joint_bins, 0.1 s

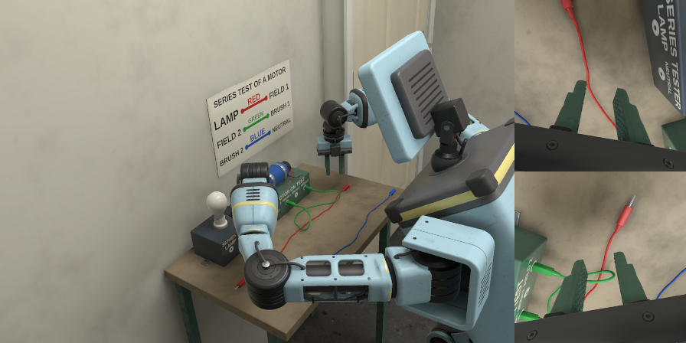R joints 144 36 -101 90 -76 90 -74, 574 -199 94, 1 -1 -100, -80 -60 0, 32. L joints 124 40 -73 95 88 -103 112, 571 217 85, 5 -3 -100, 85 -52 6, 32. Torso joints 257. Base. Camera -124 1005 872, 57 -66 -48, -79 -61 -10

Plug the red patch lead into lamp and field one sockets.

128 133 127 133 128 127 148 74 126 135 129 128 127 126 142 74 128 128 128 128
